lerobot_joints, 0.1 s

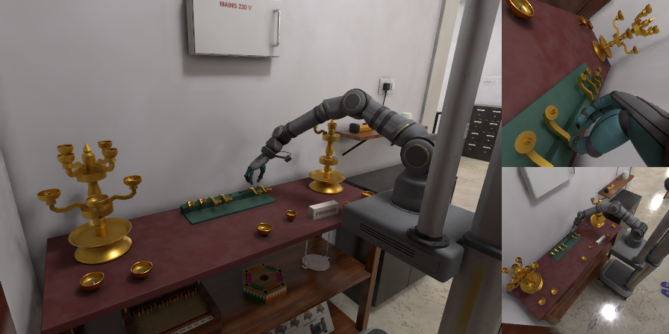R joints -2 57 21 69 27 38 -101, 588 234 88, 23 -1 -97, 4 100 0, 22, tips 13 22 104, 20 56 105, 5 57 105. Torso joints 561. Base. Camera -350 845 523, 80 -51 -32, -53 -85 1
{"j1.pos": -2.3, "j2.pos": 57.4, "j3.pos": 20.5, "j4.pos": 69.0, "j5.pos": 26.5, "j6.pos": 37.8, "j7.pos": -100.5, "grip.pos": 27, "thumb_x.pos": 12.6, "thumb_y.pos": 22.0, "thumb_z.pos": 104.4, "index_x.pos": 20.2, "index_y.pos": 56.4, "index_z.pos": 105.4, "middle_x.pos": 5.1, "middle_y.pos": 56.5, "middle_z.pos": 105.0, "t1.pos": 561.0, "forward.pos": 0.0, "left.pos": 0.0, "turn_left.pos": 0.0}

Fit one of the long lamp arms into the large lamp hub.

{"j1.pos": -2.3, "j2.pos": 60.8, "j3.pos": 21.2, "j4.pos": 67.0, "j5.pos": 25.8, "j6.pos": 37.9, "j7.pos": -103.4, "grip.pos": 27, "thumb_x.pos": 13.1, "thumb_y.pos": 21.5, "thumb_z.pos": 104.7, "index_x.pos": 20.3, "index_y.pos": 56.6, "index_z.pos": 105.5, "middle_x.pos": 5.1, "middle_y.pos": 56.2, "middle_z.pos": 105.7, "t1.pos": 561.1, "forward.pos": 0.0, "left.pos": 0.0, "turn_left.pos": 0.0}
